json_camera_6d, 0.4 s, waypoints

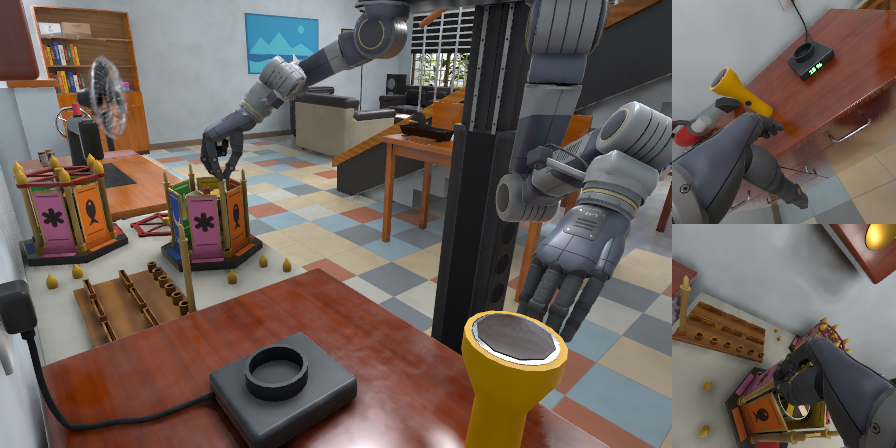R -244 -109 876, -12 94 33, -94 0 -35, 0, tips 15 40 124, 24 51 125, 6 55 125, -10 41 62, -22 39 57. L 264 111 508, -1 93 37, 78 -23 59, 96, tips 15 12 123, 21 -106 124, 4 -106 125, -13 -107 122, -28 -104 102. Base. Camera 1181, 1 -93 -37
{"right": {"position": [-0.244, -0.109, 0.876], "rotation": [0.329, 0.351, -0.876, -0.936, 0.001, -0.351], "gripper": 0.000, "thumb": [0.015, 0.040, 0.124], "index": [0.024, 0.051, 0.125], "middle": [0.006, 0.055, 0.125], "ring": [-0.010, 0.041, 0.062], "little": [-0.022, 0.039, 0.057]}, "left": {"position": [0.264, 0.111, 0.508], "rotation": [-0.629, -0.292, 0.721, 0.777, -0.227, 0.587], "gripper": 0.096, "thumb": [0.015, 0.012, 0.123], "index": [0.021, -0.106, 0.124], "middle": [0.004, -0.106, 0.125], "ring": [-0.013, -0.107, 0.122], "little": [-0.028, -0.104, 0.102]}, "base": [0.000, 0.000, 0.000]}

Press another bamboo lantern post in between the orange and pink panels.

{"right": {"position": [-0.245, -0.100, 0.880], "rotation": [0.329, 0.351, -0.876, -0.936, 0.001, -0.351], "gripper": 0.000, "thumb": [0.016, 0.043, 0.124], "index": [0.024, 0.050, 0.126], "middle": [0.006, 0.053, 0.125], "ring": [-0.010, 0.041, 0.062], "little": [-0.021, 0.039, 0.057]}, "left": {"position": [0.264, 0.111, 0.508], "rotation": [-0.629, -0.292, 0.720, 0.777, -0.227, 0.587], "gripper": 0.096, "thumb": [0.015, 0.012, 0.123], "index": [0.021, -0.106, 0.124], "middle": [0.004, -0.106, 0.125], "ring": [-0.013, -0.107, 0.122], "little": [-0.028, -0.104, 0.102]}, "base": [0.000, 0.000, 0.000]}
